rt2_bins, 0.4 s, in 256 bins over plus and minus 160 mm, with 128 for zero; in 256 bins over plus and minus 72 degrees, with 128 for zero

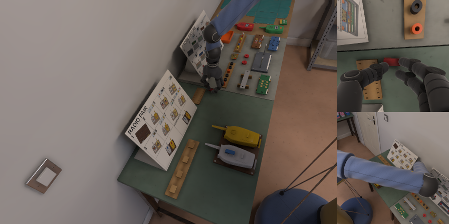R 640 -535 40, 2 0 -100, -95 30 -2, 17, tips 0 -20 177, 15 22 179, -15 16 177. Base. Camera 541 371 979, 26 -57 -78, -96 -24 -15

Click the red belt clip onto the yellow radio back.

0 109 165 178 128 129 131 252 128 128 128 128 128 128 128 128 128 128 128 128
